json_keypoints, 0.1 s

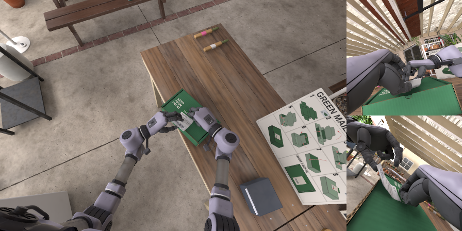R 512 26 87, 36 56 -74, 40 62 67, 0, tips 14 44 120, 21 51 126, 5 49 124, -12 42 59, -27 39 53. L 440 66 126, 45 -74 -49, -57 18 -80, 33, tips 15 -23 124, 23 -71 125, 5 -71 125, -11 -40 66, -27 -38 59. Base. Camera 213 17 811, 35 11 -93, 31 -95 0
{"right": {"points": [468.9, -41.4, 176.1, 508.4, 20.1, 80.4, 516.4, 32.6, 93.8], "thumb": [14.3, 44.1, 119.9], "index": [20.7, 51.2, 125.8], "middle": [5.0, 49.0, 124.3], "ring": [-11.6, 41.6, 58.9], "little": [-27.4, 39.0, 53.5]}, "left": {"points": [385.3, 155.6, 185.1, 424.3, 71.3, 104.7, 454.9, 61.7, 147.1], "thumb": [15.3, -22.9, 124.2], "index": [22.7, -71.3, 125.3], "middle": [5.0, -70.9, 125.3], "ring": [-11.3, -40.1, 65.8], "little": [-27.1, -37.7, 59.5]}, "base": [0.0, 0.0, 0.000]}

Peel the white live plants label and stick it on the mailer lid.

{"right": {"points": [468.7, -45.2, 189.1, 508.7, 16.0, 93.4, 516.8, 28.4, 106.8], "thumb": [13.3, 41.1, 119.9], "index": [20.7, 52.2, 125.8], "middle": [5.0, 50.0, 124.3], "ring": [-11.6, 42.6, 55.9], "little": [-27.4, 39.9, 52.3]}, "left": {"points": [384.8, 155.4, 184.8, 423.8, 71.0, 104.4, 454.3, 61.5, 146.7], "thumb": [15.4, -22.2, 124.1], "middle": [5.0, -70.6, 125.4], "ring": [-11.5, -40.1, 65.9], "little": [-27.3, -37.4, 58.7]}}
